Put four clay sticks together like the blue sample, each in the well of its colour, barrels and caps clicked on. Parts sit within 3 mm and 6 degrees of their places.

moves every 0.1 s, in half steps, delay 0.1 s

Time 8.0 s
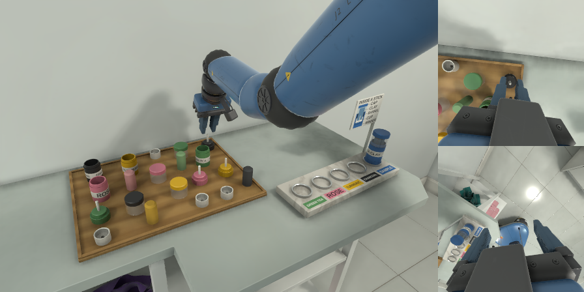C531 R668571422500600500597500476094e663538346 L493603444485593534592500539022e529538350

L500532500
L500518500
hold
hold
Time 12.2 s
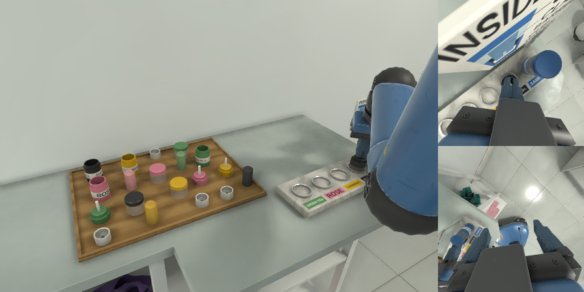C531 R668571422500600500597500476094e663538346 L598602412511593536596500471004e562558318

hold
L500498500
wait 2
L500506500
L500512500
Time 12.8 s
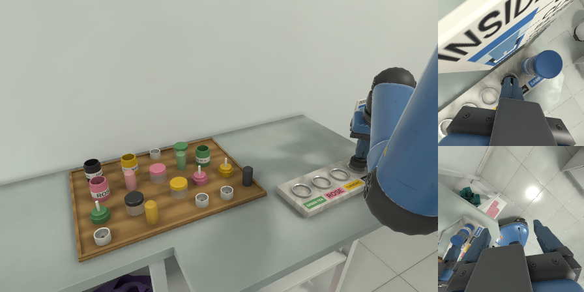C531 R668571422500600500597500476094e663538346 L598602412511593536596500471004e562559317

L498514499
L498514499
L500512500
L501508498
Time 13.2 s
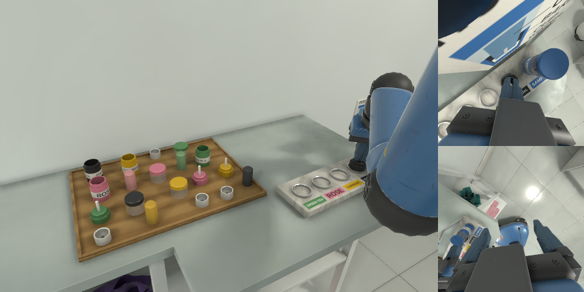C531 R668571422500600500597500476094e663538346 L598605412511593536596500471004e562559317

hold
hold
L500502500498500499514
hold
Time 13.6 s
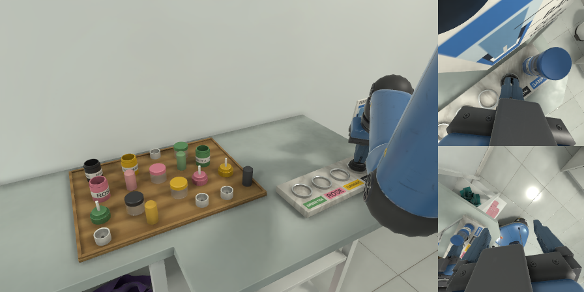C531 R668571422500600500597500476094e663538346 L598606412511593536596500471004e562559317

hold
hold
hold
hold
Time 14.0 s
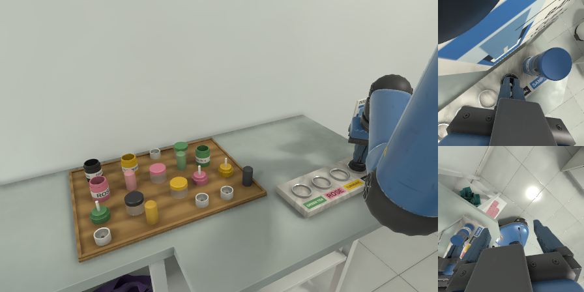C531 R668571422500600500597500476094e663538346 L598606412511593535596500471016e562559317

hold
hold
hold
L501490498
L501480498
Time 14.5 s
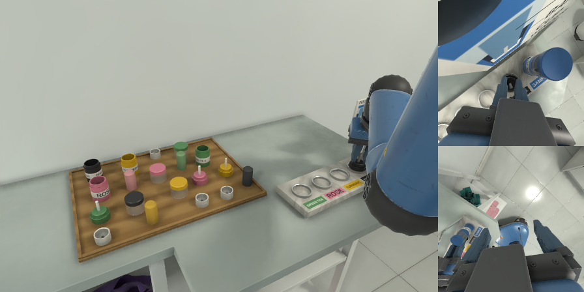C531 R668571422500600500597500476094e663538346 L598605412511593535596500471018e562559317

L498466499
L493458500500498500500
L479468499499494502500
L466486499499492502500
